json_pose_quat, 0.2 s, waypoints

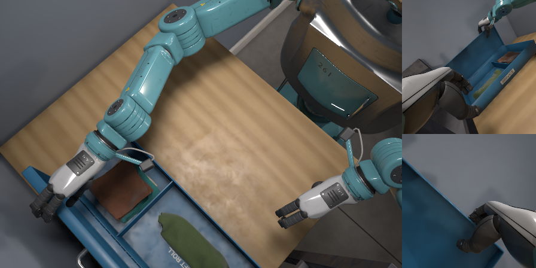R 832 -224 1100, 71 0 -71, 71 0 71, 39, tips 15 20 124, 21 74 125, 4 74 125. L 503 110 1047, 28 -13 -95, -93 20 -31, 41, tips 15 -19 124, 21 -75 126, 4 -75 125. Base. Camera 682 9 1773, -22 -20 -96, -69 72 1
{"right": {"position": [0.832, -0.224, 1.100], "rotation": [0.273, 0.653, 0.653, 0.270], "gripper": 0.039, "thumb": [0.015, 0.020, 0.124], "index": [0.021, 0.074, 0.125], "middle": [0.004, 0.074, 0.125]}, "left": {"position": [0.503, 0.110, 1.047], "rotation": [0.070, -0.617, 0.771, -0.142], "gripper": 0.041, "thumb": [0.015, -0.019, 0.124], "index": [0.021, -0.075, 0.126], "middle": [0.004, -0.075, 0.125]}, "base": [0.000, 0.000, 0.000]}

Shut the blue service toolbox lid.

{"right": {"gripper": 0.021, "thumb": [0.016, 0.028, 0.123], "index": [0.021, 0.067, 0.124], "middle": [0.004, 0.070, 0.125]}, "left": {"gripper": 0.040, "index": [0.021, -0.074, 0.125], "middle": [0.004, -0.074, 0.125]}}
